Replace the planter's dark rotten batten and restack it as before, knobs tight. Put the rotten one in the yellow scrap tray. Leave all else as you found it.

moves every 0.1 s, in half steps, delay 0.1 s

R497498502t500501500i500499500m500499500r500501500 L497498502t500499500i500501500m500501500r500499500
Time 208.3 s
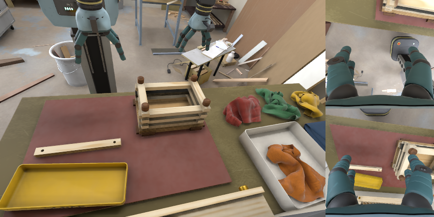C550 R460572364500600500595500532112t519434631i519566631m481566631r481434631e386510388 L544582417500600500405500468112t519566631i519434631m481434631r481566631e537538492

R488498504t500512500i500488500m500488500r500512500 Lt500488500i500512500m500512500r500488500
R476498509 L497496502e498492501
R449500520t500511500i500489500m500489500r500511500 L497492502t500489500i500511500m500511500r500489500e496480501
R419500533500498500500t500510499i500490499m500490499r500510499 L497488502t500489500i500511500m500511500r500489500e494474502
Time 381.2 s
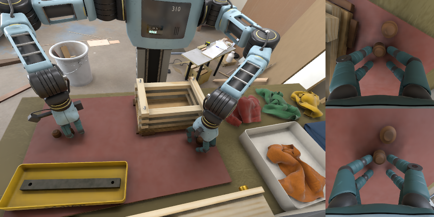C550 R434631332500600500446500584028t518478631i519522631m481522631r481478631e391559393 L550631325499600500558500418028t519522631i519478631m481478631r481523631e595559385

Rm500495500 Lm500505500
Rt500499501i500501501m500496501r500503501 Lt500502501i500498501m500503501r500498501
Rt500498500i500501500r500504501 Lm500504500r500497501
Rt500506498i500490497m500493498r500507498 Lr500496500
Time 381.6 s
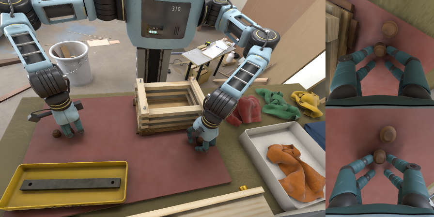C550 R434631332500600500446500584024t518480632i519520632m481516631r481483631e391559393 L550631325499600500558500418025t519521631i519480631m481483631r481519631e595559385

Rt500513496i500481493m500486494r500515494 Lt500499500i500501500m500501500r500498500
Rt500517494i500476490m500481491r500519491 Lt500493498i500510497m500508497r500493497
Rm500485492r500515492 Lt500495500i500505500m500501500r500498500
Ri500476490r500510495 Lt500499500i500501500r500501500
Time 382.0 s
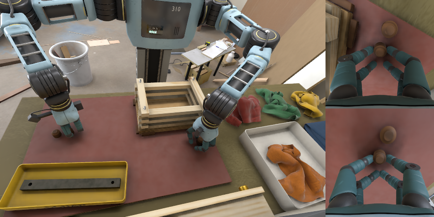C550 R434631332500600500446500584020t518482631i519518631m481505627r481494627e391559393 L550631325499600500558500418022t519520631i519481631m481488630r481514630e595559385

Rm500490495 Lt500495498i500508497m500505498r500495498
Lt500490496i500517493m500514494r500486494
Lt500486495i500522491m500519491r500481492
Lm500514493
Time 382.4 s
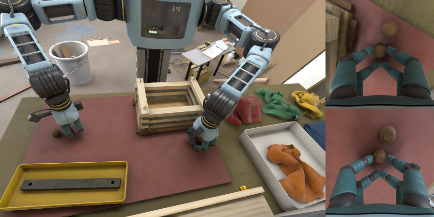C550 R434631332500600500446500584020t518482631i519518631m481505627r481494627e391559393 L550631325499600500558500418020t519519630i519482631m481494628r481508628e595559385

L501496502
R503486503 L501484502
R505472503500494500500 L501468502
R516446503500474500500 L501442504
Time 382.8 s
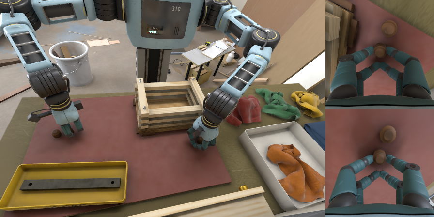C550 R434630332500600500446500584020t518482631i519518631m481505627r481494627e391559393 L549629325499600500558500418020t519518630i519482631m481495627r481506627e595558385

R528426503500452500500 L503418503
R545412502500424500500 L503402503
R558406502500402500500 L503398503500498500500
R568404500500386500500e526476464 L501398510500496500500
